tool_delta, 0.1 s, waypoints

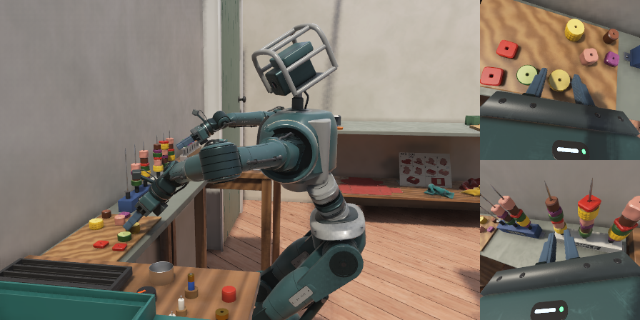R -255 314 1769, -84 50 -21, -24 1 97, 16. L -322 443 1203, -67 73 11, 16 0 99, 49. Base. Camera 1264, 0 21 98, 100 0 0

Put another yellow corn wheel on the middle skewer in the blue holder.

R500499500 L494500507500501500500 B501501501
